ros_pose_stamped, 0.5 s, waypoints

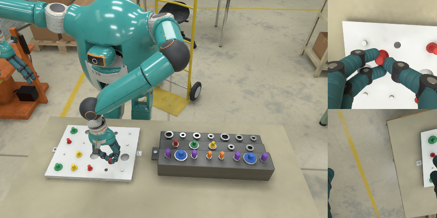R 341 -286 276, 0 0 -100, 0 100 0, 126, tips 0 -75 146, 12 74 147, -12 74 147. L 491 139 82, 5 11 -99, 17 -98 -10, 0, tips 0 9 144, 12 -12 147, -12 -1 143. Base. Camera 960 456 830, -71 -17 -69, -23 97 0
right_pose: {position: {x: 0.3406, y: -0.2858, z: 0.2760}, orientation: {x: 0.000, y: 1.000, z: 0.001, w: 0.001}}
right_gripper: {position: 0.1261}
right_thumb: {thumb_x: 0.0000, thumb_y: -0.0749, thumb_z: 0.1456}
right_index: {index_x: 0.0115, index_y: 0.0737, index_z: 0.1467}
right_middle: {middle_x: -0.0115, middle_y: 0.0737, middle_z: 0.1467}
left_pose: {position: {x: 0.4908, y: 0.1390, z: 0.0817}, orientation: {x: -0.995, y: -0.085, z: -0.028, w: 0.052}}
left_gripper: {position: 0.0000}
left_thumb: {thumb_x: 0.0000, thumb_y: 0.0086, thumb_z: 0.1438}
left_index: {index_x: 0.0115, index_y: -0.0119, index_z: 0.1472}
left_middle: {middle_x: -0.0115, middle_y: -0.0012, middle_z: 0.1434}
base: {forward: 0.0000, left: 0.0000, turn_left: 0.000}

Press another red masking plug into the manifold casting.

right_pose: {position: {x: 0.3403, y: -0.2847, z: 0.2760}, orientation: {x: 0.000, y: 1.000, z: 0.000, w: 0.001}}
right_index: {index_x: 0.0115, index_y: 0.0736, index_z: 0.1468}
right_middle: {middle_x: -0.0115, middle_y: 0.0736, middle_z: 0.1468}
left_pose: {position: {x: 0.4460, y: 0.2415, z: 0.1417}, orientation: {x: -0.995, y: -0.085, z: -0.027, w: 0.053}}
left_thumb: {thumb_x: 0.0000, thumb_y: -0.0005, thumb_z: 0.1397}
left_index: {index_x: 0.0115, index_y: 0.0042, index_z: 0.1402}
left_middle: {middle_x: -0.0115, middle_y: 0.0023, middle_z: 0.1419}
base: {forward: -0.0008, left: -0.0001, turn_left: 0.000}
